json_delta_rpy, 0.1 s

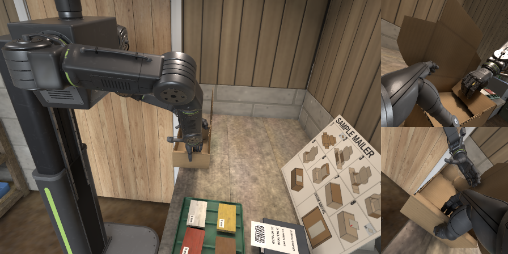R 387 100 870, 2 1 -100, -1 100 1, 33, tips 12 16 104, 17 62 105, 3 63 104, -10 62 102, -23 63 92. L 366 266 907, -3 -95 -31, -97 10 -22, 81, tips 12 31 89, 18 -110 90, 3 -111 91, -10 -111 88, -25 -100 75. Base. Camera 465 -686 1440, -9 87 -48, 99 11 2

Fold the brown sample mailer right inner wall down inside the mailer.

{"right": {"position": {"x": -0.2, "y": -1.5, "z": -0.6}, "rotation": {"roll": 0.0, "pitch": 0.3, "yaw": -0.1}, "grip": 0.07, "thumb": {"thumb_x": -0.2, "thumb_y": 1.5, "thumb_z": -1.1}, "index": {"index_x": 0.0, "index_y": -1.6, "index_z": -1.0}, "middle": {"middle_x": 0.0, "middle_y": -1.5, "middle_z": -1.0}, "ring": {"ring_x": 0.0, "ring_y": -1.1, "ring_z": 0.0}, "little": {"little_x": 0.0, "little_y": -1.0, "little_z": 0.0}}, "left": {"thumb": {"thumb_x": 1.0, "thumb_y": 0.0, "thumb_z": 0.0}, "little": {"little_x": 1.2, "little_y": -0.3, "little_z": -0.3}}}
